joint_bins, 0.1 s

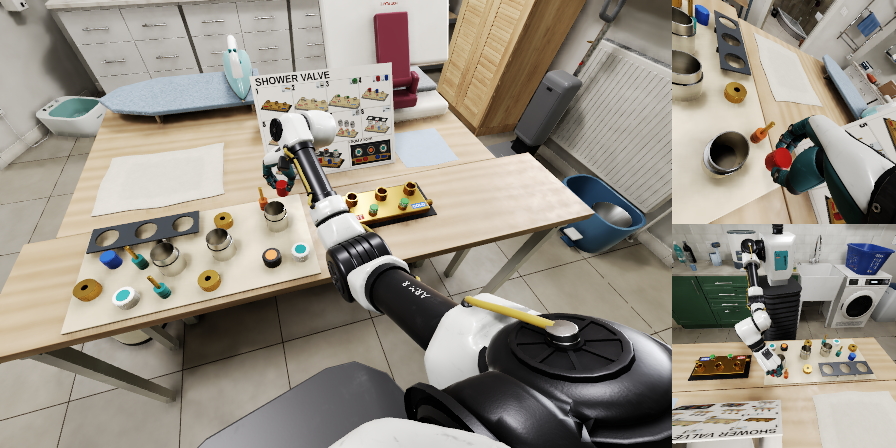R joints 47 4 68 24 -82 -34, 652 -199 83, 0 0 -100, 82 57 0, 24, tips 15 27 124, 24 66 125, 6 66 125, -10 41 56, -22 42 51. Torso joints 335. Base. Camera 82 -41 630, 54 -32 -78, -48 -88 2

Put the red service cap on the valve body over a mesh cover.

126 137 140 140 116 125 25 128 128 128 128 128 128 128 128 128 127 129 128 128 128 128 128 128 128 128
